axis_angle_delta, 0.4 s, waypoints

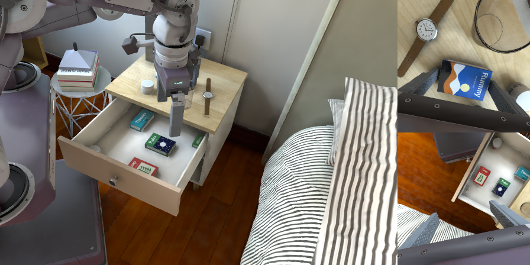R 425 -88 375, 0 0 -100, 0 100 0, 110. L 571 281 170, 0 0 -100, -100 -6 0, 110. Camera 282 -576 841, 30 63 -71, 94 -31 12

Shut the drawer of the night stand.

right position: 0.0 0.0 0.0; rotation: 0.47 -0.88 -0.02 0.1
left position: 0.0 0.0 1.5; rotation: -0.36 0.66 -0.67 0.1
